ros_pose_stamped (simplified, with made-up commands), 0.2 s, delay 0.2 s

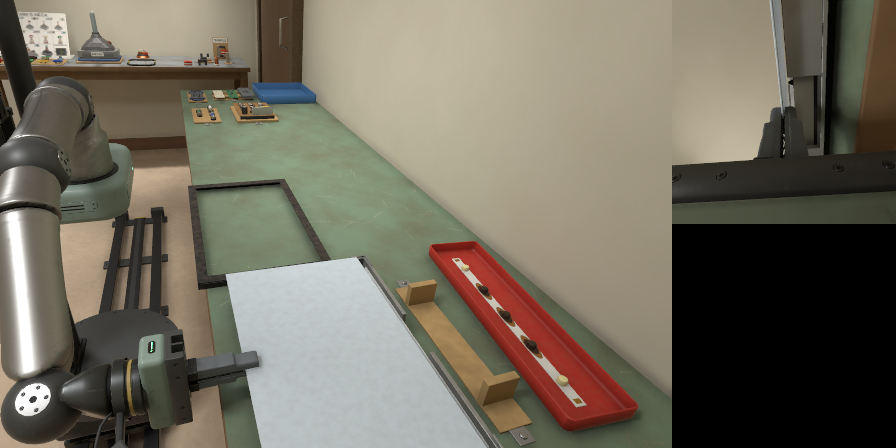R 322 -711 36, 100 -1 0, 0 0 -100, 2. Base. Camera 271 -1108 461, 32 81 -48, 94 -33 6
pose: {position: {x: 0.3221, y: -0.7106, z: 0.0364}, orientation: {x: -0.499, y: 0.503, z: -0.502, w: 0.496}}
gripper: {position: 0.0016}
base: {forward: 0.0000, left: 0.0000, turn_left: 0.000}

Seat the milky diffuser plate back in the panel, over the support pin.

pose: {position: {x: 0.3221, y: -0.7106, z: 0.0347}, orientation: {x: -0.497, y: 0.502, z: -0.503, w: 0.498}}
gripper: {position: 0.0003}
